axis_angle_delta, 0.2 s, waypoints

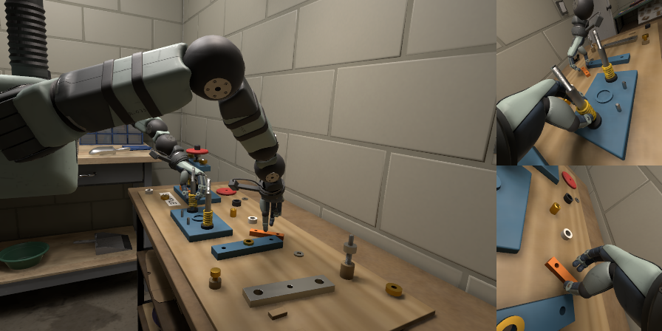R 569 -142 47, 0 0 -100, 68 73 0, 29, tips 13 18 104, 20 60 105, 5 60 106, -8 34 56. L 430 64 76, -11 -40 -91, -77 61 -18, 19, tips 12 -22 104, 20 -54 105, 5 -54 105, -9 -36 47. Base. Camera 146 -787 353, 47 86 -19, 88 -47 6

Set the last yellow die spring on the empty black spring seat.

right position: 0.0 0.0 0.1; rotation: 0.19 0.97 -0.19 0.6; thumb: 0.0 0.0 0.0; index: 0.0 -0.1 0.0; middle: 0.0 0.0 0.0; ring: 0.0 0.0 -0.1
left position: 0.0 0.0 -0.8; rotation: -0.67 -0.56 0.49 0.1; gripper: 0.5; thumb: 0.0 -1.2 -0.3; index: -0.1 0.7 -0.2; middle: 0.0 0.4 -0.2; ring: 0.0 0.0 0.0
base: 0.0 0.0 0.0
